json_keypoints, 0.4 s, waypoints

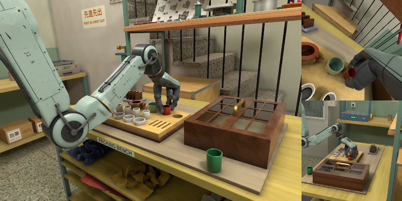R 584 -135 69, 0 0 -100, 97 -25 0, 36, tips 19 27 149, 31 81 150, 8 82 150, -14 52 67. Base. Camera -151 -499 351, 82 49 -29, 50 -87 -5
{"arm": {"points": [583.5, -134.6, 189.4, 556.7, -127.9, 69.4, 610.5, -141.8, 69.5], "thumb": [19.1, 27.1, 149.2], "index": [30.8, 81.4, 150.3], "middle": [7.8, 82.3, 149.9], "ring": [-13.6, 51.6, 67.0]}, "base": [0.0, 0.0, 0.000]}

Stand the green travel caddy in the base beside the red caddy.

{"arm": {"points": [583.5, -134.6, 209.6, 547.0, -125.5, 89.5, 620.3, -144.4, 89.6], "thumb": [19.1, 18.8, 149.2], "index": [30.8, 94.3, 150.2], "middle": [7.9, 94.0, 149.9], "ring": [-13.6, 50.4, 74.6]}}
